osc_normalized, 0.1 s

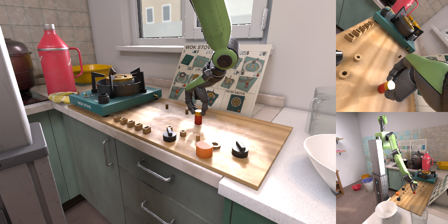R -4 -583 862, 2 -17 -99, 100 9 0, 22, tips 15 26 124, 24 61 126, 6 64 125, -10 41 66. Base. Camera -459 -130 1097, 76 -55 -35, -59 -81 -2

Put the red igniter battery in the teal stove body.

[0.015, 0.004, 0.020, 0.000, -0.001, 0.028, 0.90, 0.006, 0.047, -0.017, -0.005, -0.025, -0.005, -0.006, -0.019, -0.013, 0.000, 0.000, -0.013, 0.000, 0.000, 0.000]
